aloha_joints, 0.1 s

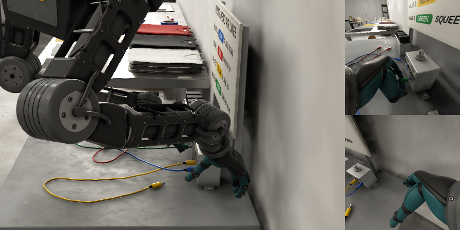R joints -52 14 3 132 22 -47 37, 241 -211 102, -3 53 -85, 90 -36 -26, 96, tips 15 -12 123, 21 106 124, 4 106 125, -13 107 122. L joints -11 14 -41 98 -44 -66 127, 408 115 31, 45 -27 -85, -51 -86 0, 1, tips 17 -35 106, 19 -57 108, 7 -45 63, -10 -43 56. Torso joints 586. Base. Camera -558 -1109 666, 57 76 -32, 80 -60 2
[-0.193, 0.253, -0.710, 1.703, -0.770, -1.148, 2.219, 0.01, 0.017, -0.035, 0.106, 0.019, -0.057, 0.108, 0.007, -0.045, 0.063, -0.010, -0.043, 0.056, -0.915, 0.242, 0.045, 2.304, 0.376, -0.817, 0.653, 1.00, 0.015, -0.012, 0.123, 0.021, 0.106, 0.124, 0.004, 0.106, 0.125, -0.013, 0.107, 0.122, 0.586, 0.000, 0.000, 0.000]

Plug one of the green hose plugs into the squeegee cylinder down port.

[-0.185, 0.246, -0.710, 1.697, -0.769, -1.149, 2.215, 0.00, 0.021, -0.054, 0.095, 0.023, -0.038, 0.095, 0.007, -0.045, 0.063, -0.010, -0.043, 0.056, -0.914, 0.243, 0.045, 2.304, 0.377, -0.818, 0.653, 1.00, 0.015, -0.012, 0.123, 0.021, 0.106, 0.124, 0.004, 0.106, 0.125, -0.013, 0.107, 0.122, 0.586, 0.000, 0.000, 0.000]
